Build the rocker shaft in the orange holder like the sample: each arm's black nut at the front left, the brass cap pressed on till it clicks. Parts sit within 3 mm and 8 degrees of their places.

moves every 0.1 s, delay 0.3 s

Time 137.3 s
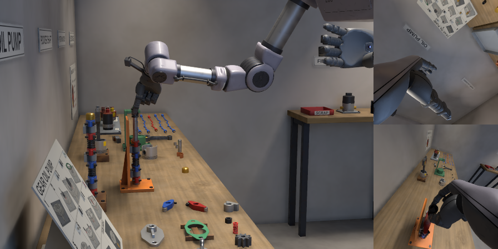C509 R458562691466594499504502600009t515530624i522563625m505545563r488543556l472540550e555528671 L579505499481488403598494482096t515512623i526395624m505394625r484394622l460398603e691510550

R500517500t502510497i499490497
R500507500t501504499i500497499
R500502500t500499500i500501500
hold
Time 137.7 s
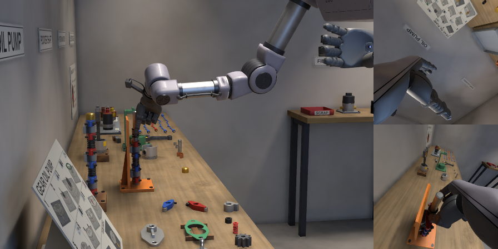C509 R458575691466594499504502600009t515530624i522563625m505545563r488543556l472540550e556528669 L579505499481488403598494482096t515512623i526395624m505394625r484394622l460398603e691510550

Rt500499500
Rt500499500i500501500
Rt500497500i500503500
Rt500493500i500507500m500499503r500499503l500499503
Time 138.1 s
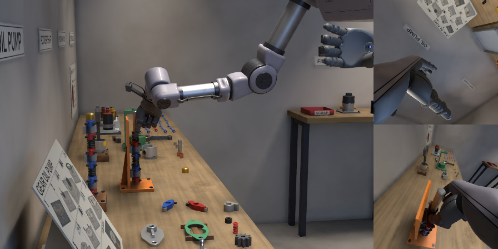C509 R458577691466594499504502600012t514528624i522565625m505545563r488543556l472540550e556528669 L579505499481488403598494482096t515512623i526395624m505394625r484394622l460398603e691510550

Rt500494500i500505500m500499507r500499505l500499504
Rm500498507r500499505l500499504
Rt501499500i500501500m500500506r500499505l500499505
Rm500500505r500499505l500499504
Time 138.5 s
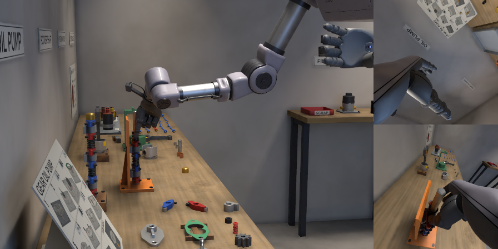C509 R458577691466594499504502600016t514525624i522568625m505544563r488543557l472540551e556528669 L579505499481488403598494482096t515512623i526395624m505394625r484394622l460398603e691510550

Rr500499504l500499504
hold
hold
R509495501
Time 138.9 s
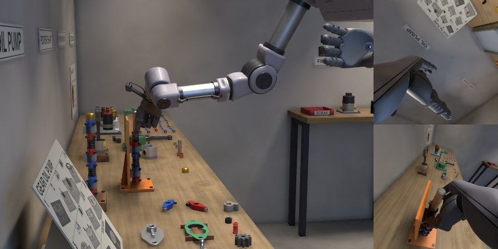C509 R458577691466594499504502600021t515521624i523571626m505543573r489541564l473538558e556528669 L579505499481488403598494482096t515512623i526395624m505394625r484394622l460398603e691510550

R519491502
R526490501501497499500
R527492499501494498500t500498500i500502500
R523497495502486496500t500495500i501505500
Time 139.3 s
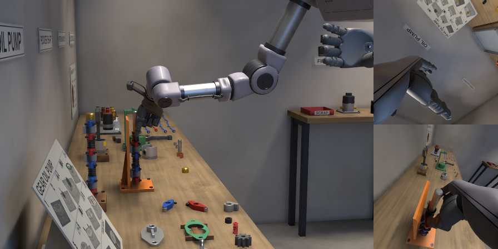C509 R462575691466594499504502600021t515521624i523571626m505543574r489540566l473538559e560530671 L579505499481488403598494482096t515512623i526395624m505394625r484394622l460398603e691510550

R517502492504479494500t500492500i501509500
R513505488505474494500t500490500i501510500
R513507486504472493500t500489500i501511500
R513509485504473493500t500488500i501511500
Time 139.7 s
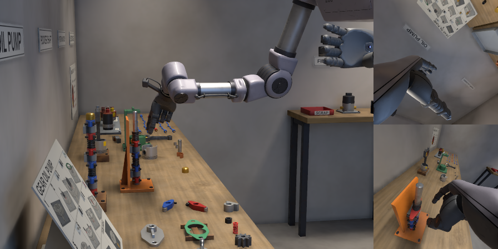C509 R471573690470595497489500599026t515518624i523575626m505543574r489540566l473538559e569532674 L579505499481488403598494482096t515512623i526395624m505394625r484394622l460398603e691510550

R512509485504473494500t500488500i501511500
R512509484503473495500t500489500i501510500
R512508484503473495500t500491500i501508500
R510508484503473495500
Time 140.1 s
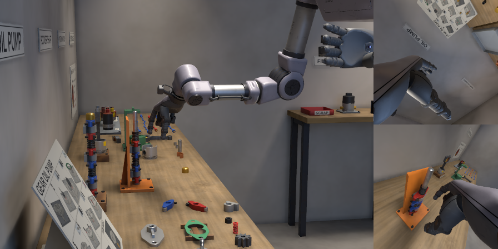C509 R477576684482598494451496587047t515504624i524589626m505543574r489540566l473538559e578534677 L579505499481488403598494482096t515512623i526395624m505394625r484394622l460398603e691510550

R509509483503472494500
R508509483502472495500
R508509483502472495500
R508509483502472496500
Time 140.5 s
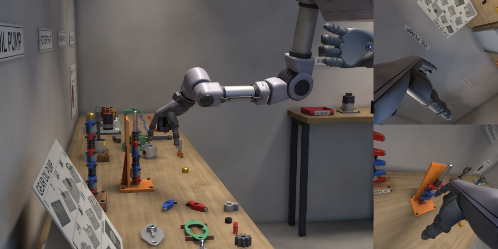C509 R483580676493600494418498557062t515493624i525599626m505543574r489540566l473538559e587535679 L579505499481488403598494482096t515512623i526395624m505394625r484394622l460398603e691510550

R507510483502473496500
R507510482502472496500
R507510482502472496500
R507510482501471497500
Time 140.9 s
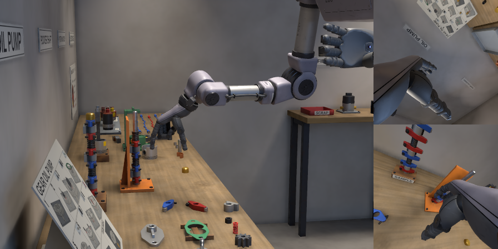C509 R486584669501600496403502524063t515493624i525599626m505543574r489540566l473538559e590534680 L579505499481488403598494482096t515512623i526395624m505394625r484394622l460398603e691510550

R507510482501472497500
R507510483501472497500
R507511482500472496500
R507511483500472497500
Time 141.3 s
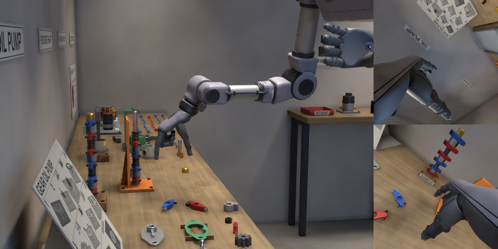C509 R490589661507600501403507478063t515493624i525599626m505543574r489540566l473538559e589534681 L579505499481488403598494482096t515512623i526395624m505394625r484394622l460398603e691510550

R507511483500472497500
R507510483500472497500
R507510484499472497500
R507510484499472498500
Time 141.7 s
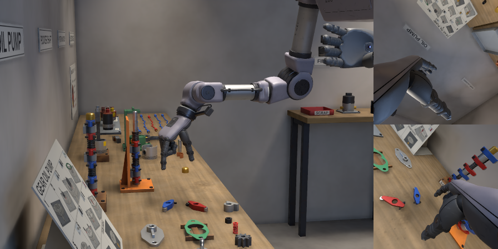C509 R493594653510599506420512441063t515493624i525599626m505543574r489540566l473538559e585534679 L579505499481488403598494482096t515512623i526395624m505394625r484394622l460398603e691510550

R508511485499472498500
R509511484498471498500
R508510485498471498500
R508510486498472498500
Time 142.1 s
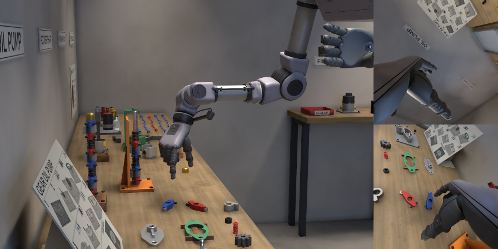C509 R496598647510599509451513414063t515493624i525599626m505543574r489540566l473538559e579534676 L579505499481488403598494482096t515512623i526395624m505394625r484394622l460398603e691510550

R508510486497472497500
R508510486497472498500
R508509486497472498500
R509509487496472498500
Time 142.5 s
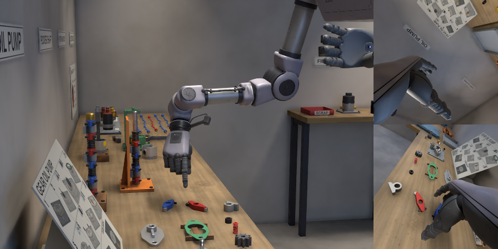C509 R499602641509599510485511402063t515493624i525599626m505543574r489540566l473538559e573534671 L579505499481488403598494482096t515512623i526395624m505394625r484394622l460398603e691510550

R509509488496472498500
R508508488496473499500
R508507488497475499500
R507506491497478499500
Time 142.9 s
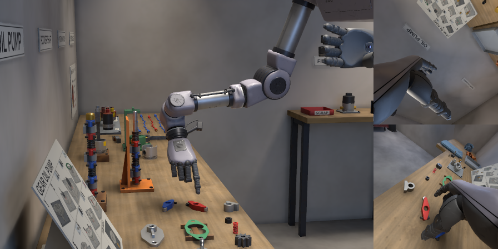C509 R503607635508599508532505405063t515493624i525599626m505543574r489540566l473538559e563532661 L579505499481488403598494482096t515512623i526395624m505394625r484394622l460398603e691510550

R505505494498484499500
R503503496499490499500
R502501497499494500500
R501500499
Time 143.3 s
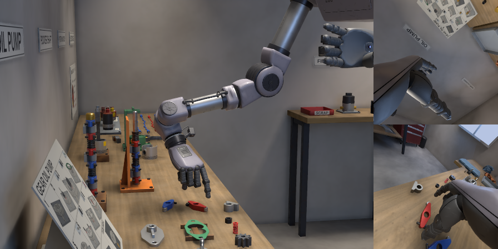C509 R506609631507600506560500420063t515493624i525599626m505543574r489540566l473538559e557529654 L579505499481488403598494482096t515512623i526395624m505394625r484394622l460398603e691510550

hold
hold
hold
hold
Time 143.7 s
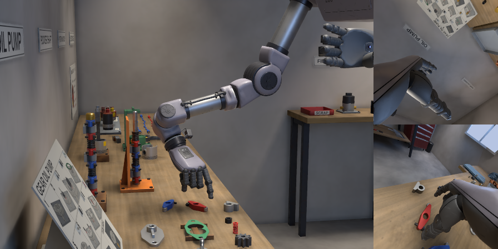C509 R507610630507600505564500423063t515493624i525599626m505543574r489540566l473538559e556529652 L579505499481488403598494482096t515512623i526395624m505394625r484394622l460398603e691510550

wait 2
R500508500
R500515501
R500518500501501500500
R499517500
R499515500500500500500
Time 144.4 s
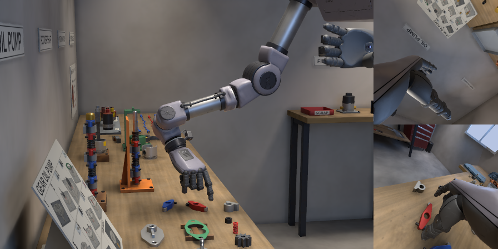C509 R507613630507600505564500423063t515493624i525599626m505543574r489540566l473538559e555528652 L579505499481488403598494482096t515512623i526395624m505394625r484394622l460398603e691510550

R499511500t500501500i500498500
R499506500t500505500i499495500
Rt500508500i499492500
Rt500510500i499491500
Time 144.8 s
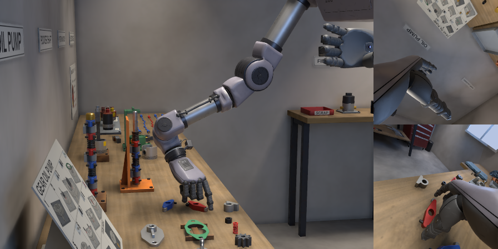C509 R506619631507600506563500422062t515494624i525598626m505543574r489540566l473538559e548524649 L579505499481488403598494482096t515512623i526395624m505394625r484394622l460398603e691510550

Rt500505500i500496500
Rt500502500
Rt500509501i499491501m500500498r500500498l500500498
Rt501516501i499484500m500500497r500500497
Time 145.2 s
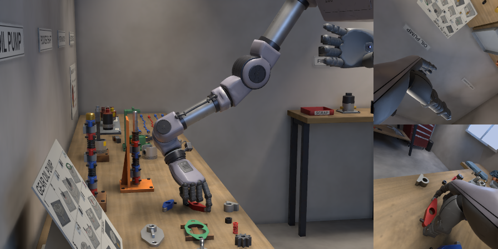C509 R506620630507600506563500423052t515501624i525592626m505543574r489540566l473538559e547524649 L579505499481488403598494482096t515512623i526395624m505394625r484394622l460398603e691510550

Rt501517501i498482500m500500497l500500497
Rt502518500i499482499m500500497r500500497
Rm500500497r500500497l500500498
Rm500500497l500500498
Rt503518500m500500497r500500497l500500498
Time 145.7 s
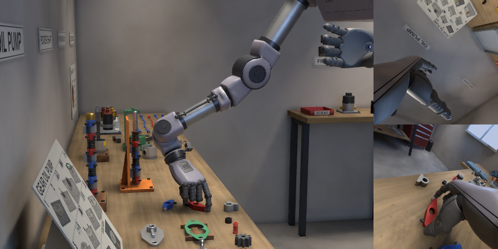C509 R506620630507600506563500423050t514502625i524590626m505543571r489540563l473538557e548524649 L579505499481488403598494482096t515512623i526395624m505394625r484394622l460398603e691510550

R500498500
R500489500m500500497r500501497l500501498
R500477500
R499467502501502500500
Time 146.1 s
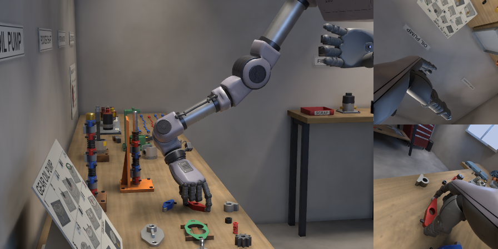C509 R506620630507600506563500423050t514502625i524590626m505543567r489541559l473538554e548524649 L579505499481488403598494482096t515512623i526395624m505394625r484394622l460398603e691510550

R497461505501506500500m500501498r500501499l500501498
R493468508503515500500
R491477511505524500500
R490482513506529500500
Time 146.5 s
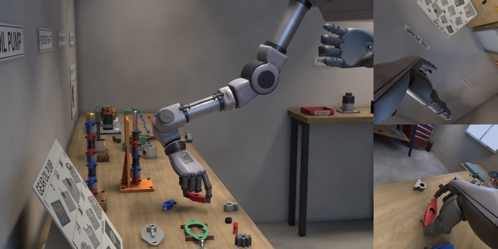C509 R506611631507600506562501422050t514502625i524590626m505543564r488541557l473539553e556529652 L579505499481488403598494482096t515512623i526395624m505394625r484394622l460398603e691510550

R489484515506529500500
R489485515506528501500
R489484516506529501500
R490484516506529501500
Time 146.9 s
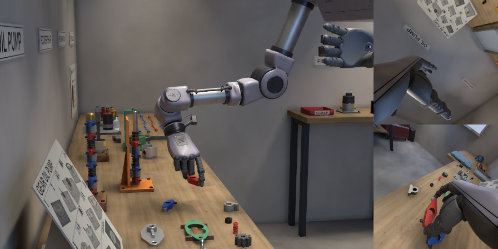C509 R503599636509599511531507405050t514502625i524590626m505544563r488542556l472539551e565532663 L579505499481488403598494482096t515512623i526395624m505394625r484394622l460398603e691510550

R489483516505529502500
R489483516505529503500
R490483517505529502500
R490483518505529502500
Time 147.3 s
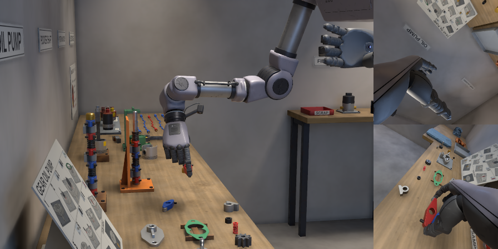C509 R498592643513598515490516402050t514502625i524590626m505544563r488542556l472539551e570533672 L579505499481488403598494481096t515512623i526395624m505394625r484394622l460398603e691510550

R490483518504528503500
R491483518504528503500
R491483518504529503500
R490483519503529503500t504518500m500501500r500501499l500501500
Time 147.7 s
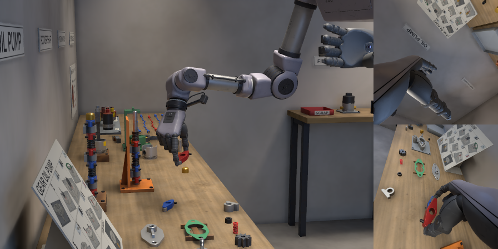C509 R494585650516597515450522416050t514502625i524590626m505544563r488542556l472539551e575533678 L579505499481488403598494482096t515512623i526395624m505394625r484394622l460398603e691510550

R491484519503528503500
R491483519503529504500
R491483519503529504500
R492484520503529504500
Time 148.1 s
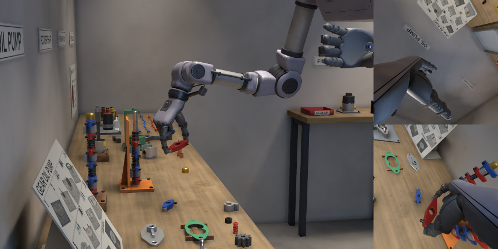C509 R490579657518597513422522441050t515502625i524590626m505545563r488543556l472540551e578533682 L579505499481488403598494482096t515512623i526395624m505394625r484394622l460398603e691510550

R492484520502529504500
R492484519502529504500
R491484520502529505500
R491485519501528505500
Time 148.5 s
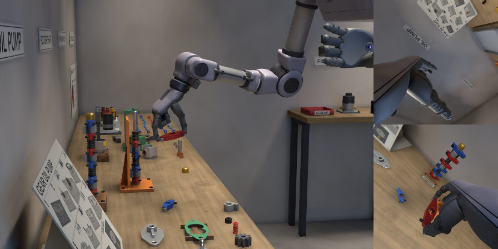C509 R486571666517598509403518485051t516502625i524590626m505545563r488543555l472540551e579532684 L579505499481488403598494482096t515512623i526395624m505394625r484394622l460398603e691510550

R491486519501528505500
R490485520501529505500t501518500
R490485519501529505500
R489486519501529505500
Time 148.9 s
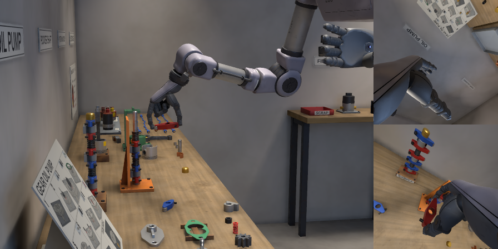C509 R482564674513599504404512526051t516502625i524590626m505545563r488543555l472540551e577532684 L579505499481488403598494482096t515512623i526395624m505394625r484394622l460398603e691510550

R487487519500529505500
R486487518500528505500
R485487517500528506500
R483488516500528506500
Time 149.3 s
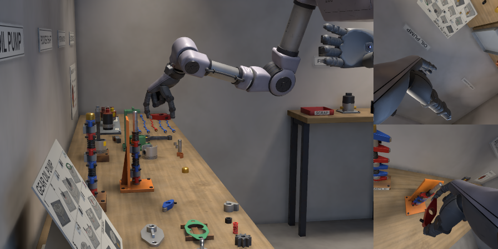C509 R477558682506600500424505564050t515502625i524590626m505545563r488543555l472540551e570531682 L579505499481488403598494482096t515512623i526395624m505394625r484394622l460398603e691510550

R482489516499527506500
R484491513499523505500
R487493510499518504500
R492496506500511503500
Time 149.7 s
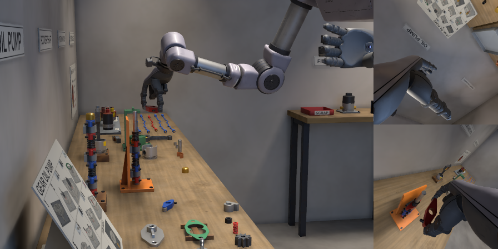C509 R470553689497600498456500590050t515502625i524590626m505545563r488543555l472540551e559528679 L579505499481488403598494481096t515512623i526395624m505394625r484394622l460398603e691510550

R495497504500506502500
R498499501500503500500
R499499500500501500500
hold
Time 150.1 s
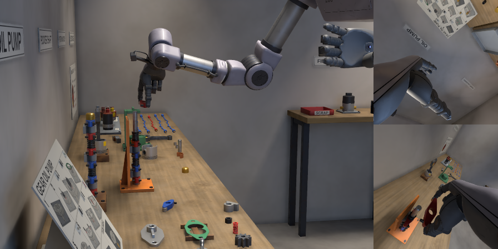C509 R465550693491600499478499597050t515502625i524590626m505545563r488543555l472540551e554525678 L579505499481488403598494481096t515512623i526395624m505394625r484394622l460398603e691510550

hold
hold
R500500500
hold
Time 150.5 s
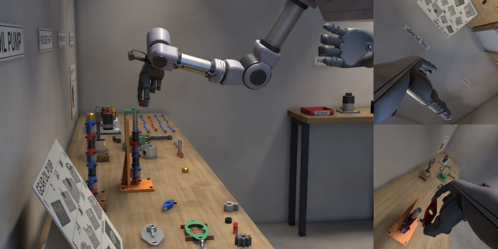C509 R465550693491600498479500598050t515502625i524590626m505545563r488543555l472540551e553525677 L579505499481488403598494482096t515512623i526395624m505394625r484394622l460398603e691510550

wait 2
R491503499500501500500
R483505497500503500500
R483505496
R489505498500501500500
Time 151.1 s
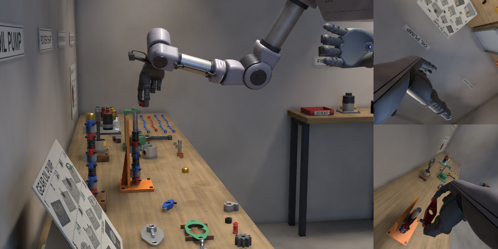C509 R465550694491600499479500598050t515502625i524590626m505545563r488543555l472540551e553525678 L579505499481488403598494482096t515512623i526395624m505394625r484394622l460398603e691510550

R495508499
R498511500
R499515500
R500518500499500502500
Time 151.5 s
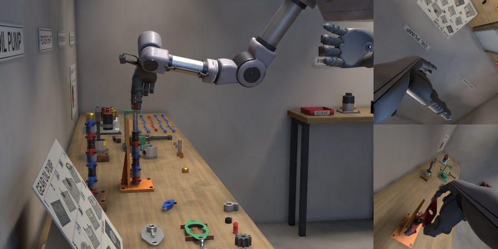C509 R459554692491600499482500598050t515502625i524590626m505545563r488543555l472540551e548523673 L579505499481488403598494482096t515512623i526395624m505394625r484394622l460398603e691510550

R502516500497500509500
R504514501496500515500
R503520501497500512500t504518500i498482500
R501527500498500506500
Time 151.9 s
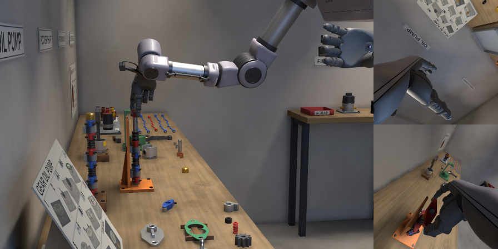C509 R458560692486599497482501598050t514502625i524590626m505545563r488543555l472540551e551525673 L579505499481488403598494482096t515512623i526395624m505394625r484394622l460398603e691510550

R500525500
R500517500t502513500i498486500
R500509500t501504500i500495500
Rt500499500i500501500
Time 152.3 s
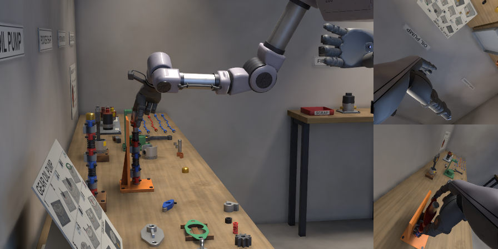C509 R459570692475597494482502598050t515502625i524590626m505545563r488543555l472540551e557528675 L579505499481488403598494482096t515512623i526395624m505394625r484394622l460398603e691510550

hold
Ri500501500
Rt500499500i500501500
Rt500497500i500503500
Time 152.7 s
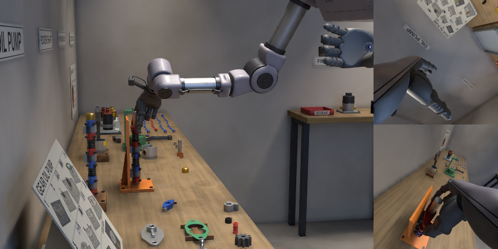C509 R459572692475597494482502598054t515500624i525592626m505545563r488543555l472540551e558528675 L579505499481488403598494482096t515512623i526395624m505394625r484394622l460398603e691510550

Rt500494500i500507500m500499503r500499503l500499502
Ri500505500m500498507r500497506l500499504
Rt500498500m500498507r500498507l500499504
Rm500500506r500498506l500499505
Rm500500505r500499505l500499504
Rl500499503
Rm500500502l500499502
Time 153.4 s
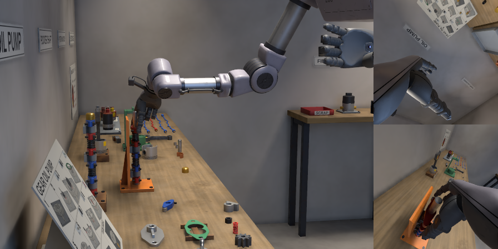C509 R459572692475597494482502598061t515494624i525598626m505543570r489541562l473539555e558528675 L579505499481488403598494482096t515512623i526395624m505394625r484394622l460398603e691510550

hold
R501499500
R509495501
R518491502
R526490501500498499500
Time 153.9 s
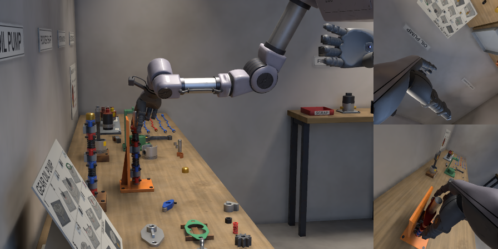C509 R459572692475597494482502598061t515495624i525598626m505543574r489540566l473538559e558528675 L579505499481488403598494482096t515512623i526395624m505394625r484394622l460398603e691510550

R528491498501494498500t500501500i500498500
R526497494502486496500t500505500i499495500
R523503488503479494500t500508500i499492500
R520507484504475493500t500510500i499491500
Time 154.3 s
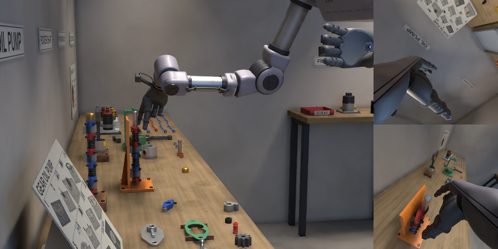C509 R466569693475597493481502598061t515495624i525598626m505543574r489540566l473538559e564530679 L579505499481488403598494482096t515512623i526395624m505394625r484394622l460398603e691510550

R517509482504474493500t500510500i499490500
R516510482503473492500t500511500i499489500
R516510482502473493500t500510500i499489500
R515510481502473493500t500509500i499496500
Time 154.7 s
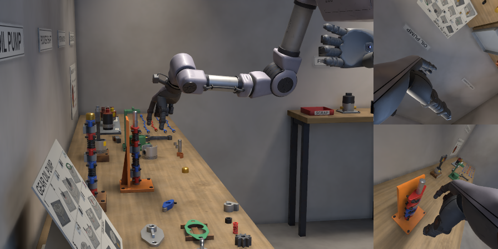C509 R476569688485599492455500590049t515503625i524590626m505543574r489540566l473538559e575532682 L579505499481488403598494482096t515512623i526395624m505394625r484394622l460398603e691510550

R515511480502473493500t500502500i500496500
R514511480501473494500t500501500
R514511480501472494500t500501500
R514511480501472494500t500504499i499494499
